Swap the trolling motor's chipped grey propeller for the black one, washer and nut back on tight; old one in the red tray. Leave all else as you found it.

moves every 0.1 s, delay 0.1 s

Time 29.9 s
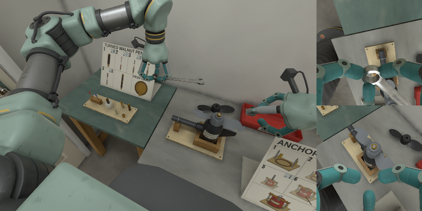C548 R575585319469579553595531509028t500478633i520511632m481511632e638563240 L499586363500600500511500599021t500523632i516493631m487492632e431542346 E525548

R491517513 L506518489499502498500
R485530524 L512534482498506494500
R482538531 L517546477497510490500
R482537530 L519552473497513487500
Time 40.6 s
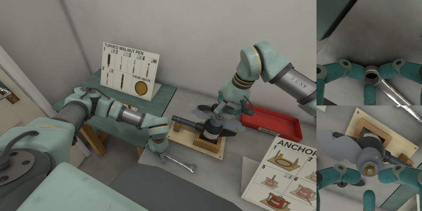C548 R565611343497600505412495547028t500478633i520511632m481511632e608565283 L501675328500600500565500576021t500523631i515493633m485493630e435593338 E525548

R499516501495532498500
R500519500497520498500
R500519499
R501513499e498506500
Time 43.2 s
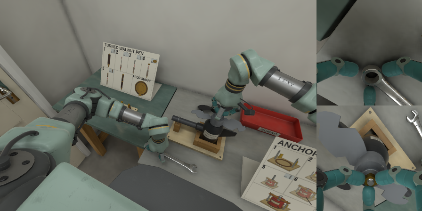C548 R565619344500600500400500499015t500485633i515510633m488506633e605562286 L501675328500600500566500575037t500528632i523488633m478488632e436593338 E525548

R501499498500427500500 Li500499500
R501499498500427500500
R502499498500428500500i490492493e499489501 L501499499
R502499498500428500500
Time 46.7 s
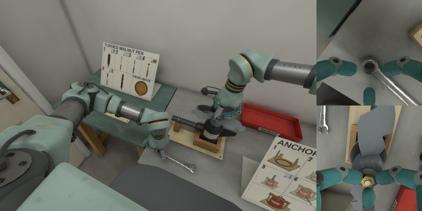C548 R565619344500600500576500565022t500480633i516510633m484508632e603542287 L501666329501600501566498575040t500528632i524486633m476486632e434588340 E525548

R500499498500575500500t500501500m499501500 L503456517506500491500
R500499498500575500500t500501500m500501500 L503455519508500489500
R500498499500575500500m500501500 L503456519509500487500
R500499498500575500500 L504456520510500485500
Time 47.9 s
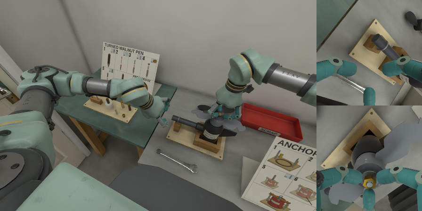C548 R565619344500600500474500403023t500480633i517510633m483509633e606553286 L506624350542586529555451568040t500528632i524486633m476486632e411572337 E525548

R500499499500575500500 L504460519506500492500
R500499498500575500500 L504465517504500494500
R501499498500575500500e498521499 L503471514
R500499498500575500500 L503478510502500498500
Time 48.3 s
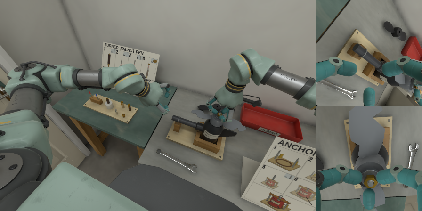C548 R566619344500600500410500456023t500480633i517510633m483509633e606558286 L507611357551579534549440564040t500528632i524486633m476486632e407568335 E525548

R500499498500575500500 L502485506
R500499498500575500500
R500499498500571500500 L501496500
R500499498500562499500
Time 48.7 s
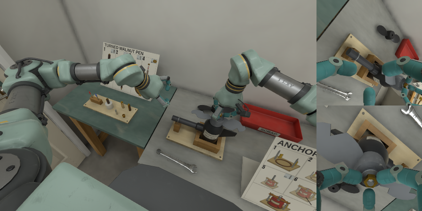C548 R565619344500600500408500538023t500480633i517510633m483509633e605565286 L508606360553577536548439563040t500528632i524486633m476486632e407566336 E525548

R500499498500546499500
R501498498500527500500
hold
hold
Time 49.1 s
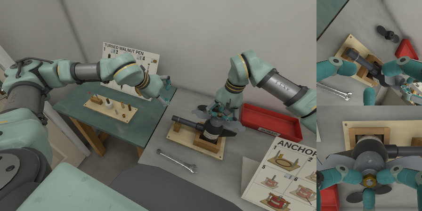C548 R565619344500600500445500584023t500480633i517510633m483509633e604568286 L508606360553577536548439563040t500528632i524486633m476486632e407566336 E525548

hold
R500499499
R500499499500498500500t500504500i496497500m504498500
R500499499500492500500t500505500i495497500
R500499498500483500500t500505500m504498500
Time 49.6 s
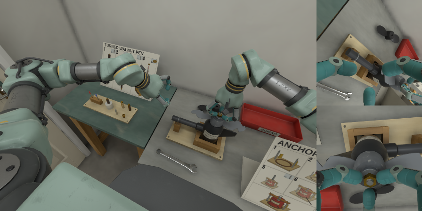C548 R565619344500600500447500585022t500481633i517510633m483509633e604569285 L508606360553577536548439563040t500528632i524486633m476486632e407566336 E525548

R501499498501468500500t500499500i500500499m504498500
R501499498500453500500i500500499m504498500
R501499499500439500500t500501499i497498498m501499499
R501498498500431500500t500505497i493495496m504498496
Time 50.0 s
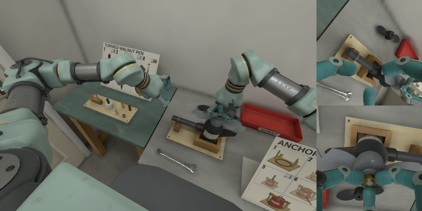C548 R565619344500600500425500566017t500483633i515509633m488507633e605567286 L508606360553577536548439563040t500528632i524486633m476486632e407566336 E525548

R501498498500427500500t500507496i490494494m507496494
R501498498501426500500t500506496i490493493m508496494
R501499498500425500500t500505498
R502499498500425501500e499489502 L501498498
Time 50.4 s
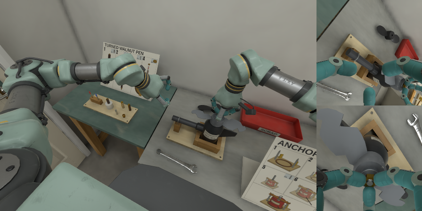C548 R565619344500600500400500503012t500486631i513508632m488507631e606560286 L508606360553577536548439563040t500528632i524486633m476486632e407566336 E525548

R502499498500425500500t500504498i491494494
R502499499500425500500
R502499499500425500500
R502499499500425500500
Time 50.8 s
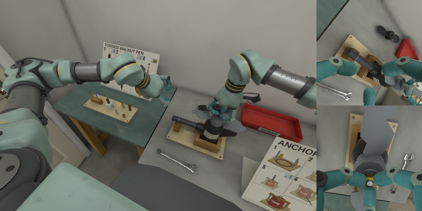C548 R565619344500600500440500420012t500487631i512508632m488507632e606556286 L508605360553577536548439563040t500528632i524486633m476486632e408565336 E525548

R502499499500425500500
R502499499500425500500
R502499499500425500500
R502499499500425501500
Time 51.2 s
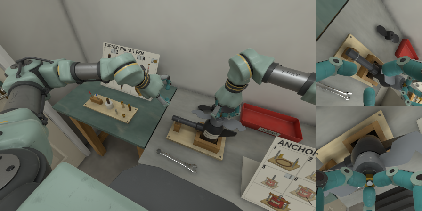C548 R565619344500600500521500402012t500486631i512508632m488507632e606550287 L508605360553577536548439563040t500528632i524486633m476486632e408565336 E525548

R502499499500425501500
R502500499500425501500t500504498i491496494m509495494
R502500500501425500500
R502500500501425500500
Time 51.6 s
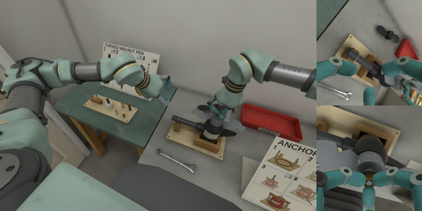C548 R565618344500600499581500442012t500486631i512507632m488506632e605546287 L508605360553577536548439563040t500528632i524486633m476486632e408566336 E525548

R502500499501425500500
R502500499500425500500e496495502
R501500499500425500500
R501500499500426500500
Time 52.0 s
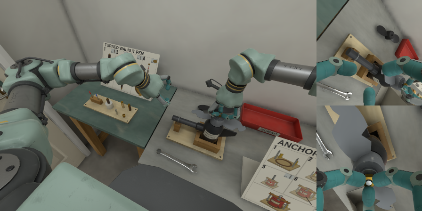C548 R566618344500600500594500533012t500485631i512507632m488506632e605543287 L508605360553577536548439563040t500528632i524486633m476486632e408566336 E525548

R501500499500433500500
R501500499500444500500
R501500499500464500500
R502500499500481500500
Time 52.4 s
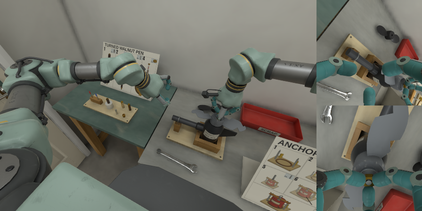C548 R565618344500600500544500590012t500485631i512507632m488506632e604540287 L508605360553577536548439563040t500528632i524486633m476486632e408565336 E525548

hold
hold
hold
hold
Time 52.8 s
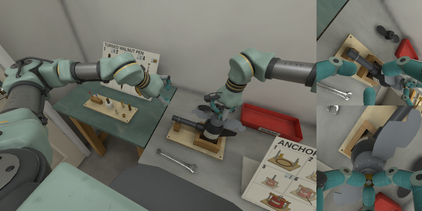C548 R565618344500600500528500596012t500485631i512507632m488506632e603540287 L508605360553577536548439563040t500528632i524486633m476486632e408565336 E525548

R501499498500500500500i491498495
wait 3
R501500499501509500500t500503499i494499497m505497496
R501500499501518500500t500501500i499500500m501499500
R501500499500534500500t500499500i501501500m499501500
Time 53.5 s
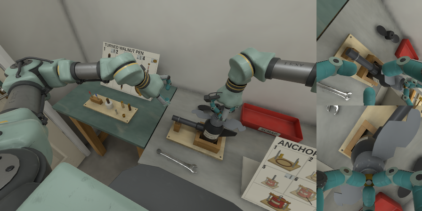C548 R565618344500600500529500596012t500486631i512507632m488506632e603540287 L508605360553577536548439563040t500528632i524486633m476486632e408565336 E525548

R501501499500548500500t500497500i503501500m497502500
R501501499500562500500t500496500i504502500m496502500
R501500499500570500500
R500499498500573500500t500498500m498501500
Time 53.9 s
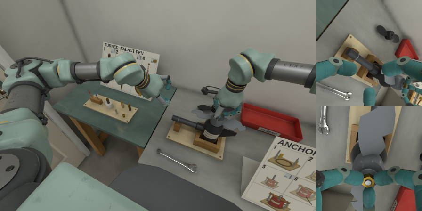C548 R565618344500600500576500565018t500482632i515508632m485508632e604541287 L508605360553577536548439563040t500528632i524486633m476486632e407565336 E525548

R500498498500575500500
R500499498500575500500
R500499498500575500500i501501500m499501500
R500499498500575500500t500500501
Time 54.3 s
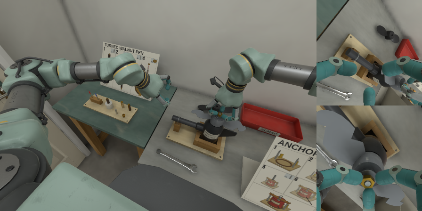C548 R565618344500600500600500497021t500481632i516509632m484508632e604544287 L508605360553577536548439563040t500528632i524486633m476486632e407565336 E525548

R500499498500575500500m499501501
R501499498500575500500t500500501e500516502
R501499498500575500500
R501499498500576500500
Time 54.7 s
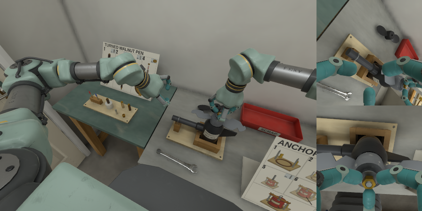C548 R565618344500600500564500423023t500481633i517510632m483509632e605547286 L508605360553577536548439563040t500528632i524486633m476486632e407565336 E525548

R501499498500576500500
R500499498500575500500
R500499498500575500500
R500499499500575500500
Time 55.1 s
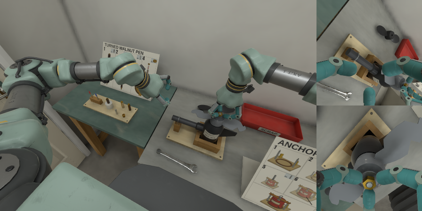C548 R565618344500600500473500404023t500481633i517510632m483509633e606551286 L508605360553577536548439563040t500528632i524486633m476486632e407565336 E525548

R500499499500575499500
R500499499500575500500
R500499498500575500500
R500499498500575500500
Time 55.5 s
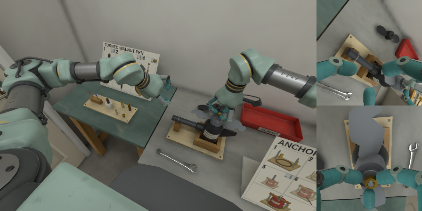C548 R565618344500600500415500447023t500481633i517510632m483509633e606555286 L508605360553577536548439563040t500528632i524486633m476486632e407565336 E525548

R500499498500575500500e497520500
R500499498500575500500
R500499498500574500500
R501499498500567500500
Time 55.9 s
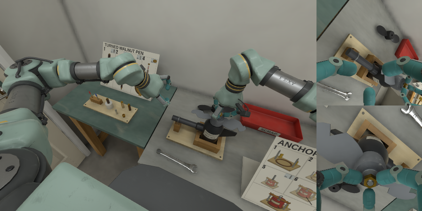C548 R565619344500600500408500539023t500481633i517510632m483509633e606561286 L508605360553577536548439563040t500528632i524486633m476486632e407565336 E525548

R501499498500556500500
R501499499500536500500
hold
R500499498500506500500
